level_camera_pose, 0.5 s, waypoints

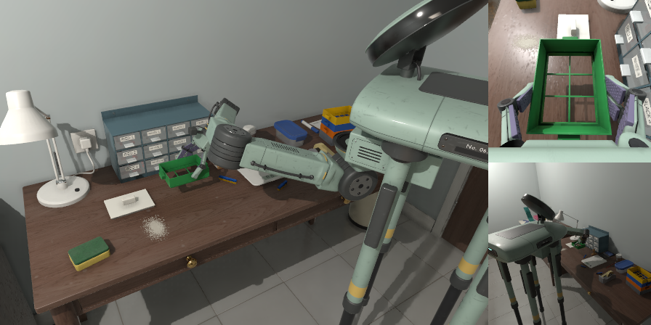R -179 676 1036, -55 77 -33, -52 -1 86, 105. Base. Camera 770, 2 53 85, 100 -3 0
R455669509445577467448499586105 B500500500

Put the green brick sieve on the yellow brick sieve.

R485642530437577491486500599097
